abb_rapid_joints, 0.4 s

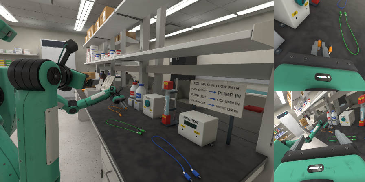R joints 31 31 33 138 -78 90 17, 407 -280 1260, 52 85 -7, 80 -51 -31, 110. L joints 50 19 -20 69 -105 81 -53, 775 154 962, 27 -77 -58, -94 -34 1, 13. Torso joints 628. Base. Camera 358 -808 1293, 47 86 -18, 88 -48 2
T_ROB_R: MoveAbsJ [31.2,30.5,33.5,137.6,-77.6,89.7,17.1], vmax, fine, tool0;
T_ROB_R: g_MoveTo 110.0;
T_ROB_L: MoveAbsJ [49.7,19.0,-19.7,69.4,-105.3,80.8,-52.8], vmax, fine, tool0;
T_ROB_L: g_MoveTo 12.6;
Set_torso [628.4];
Set_base [0.0,0.0,0.0];

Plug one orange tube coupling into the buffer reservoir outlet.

T_ROB_L: MoveAbsJ [46.1,20.8,-19.8,78.6,-116.8,71.7,-33.9], vmax, fine, tool0;
T_ROB_L: g_MoveTo 0.1;
